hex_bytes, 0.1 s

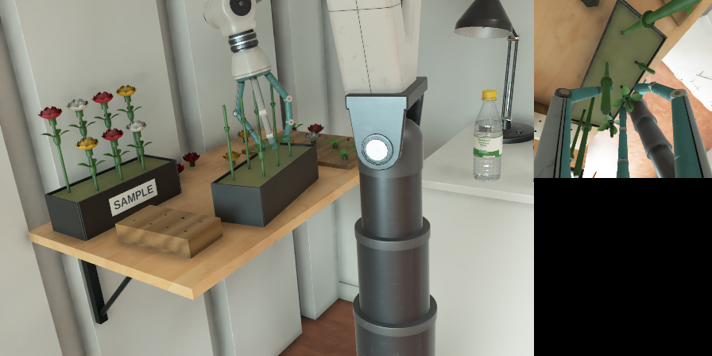R -25 364 1199, 18 98 -9, 86 -20 -47, 47, tips 0 -29 199, 26 15 199, -27 15 199. Base. Camera 498, -4 35 94, 99 10 0

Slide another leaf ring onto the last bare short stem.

7FB80080382B7FE800BBE800800800800800800800800800800800800
